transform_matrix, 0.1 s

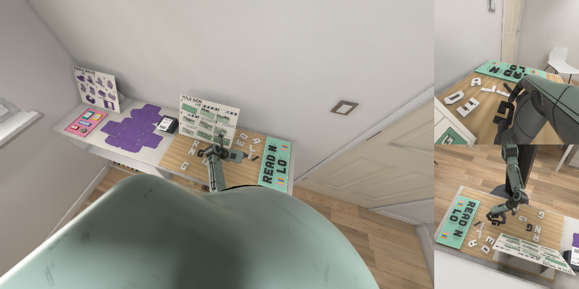R 519 245 67, 45 20 -87, 39 -92 -1, 30, tips 21 22 132, 22 89 132, 8 54 76, -13 51 68. Base. Head 41 58. Camera 82 45 937, 40 34 -85, 65 -76 0
matrix: 0.801 0.394 0.450 0.519 0.338 -0.919 0.203 0.245 0.494 -0.011 -0.870 0.067; gripper: 0.030; thumb: 0.021 0.022 0.132; index: 0.022 0.089 0.132; middle: 0.008 0.054 0.076; ring: -0.013 0.051 0.068
base: 0.000 0.000 0.000
head: 0.708 1.018

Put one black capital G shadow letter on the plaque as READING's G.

matrix: 0.802 0.386 0.456 0.566 0.334 -0.922 0.194 0.221 0.496 -0.003 -0.868 0.068; gripper: 0.015; thumb: 0.021 0.031 0.130; index: 0.023 0.080 0.129; middle: 0.008 0.054 0.077; ring: -0.013 0.051 0.067
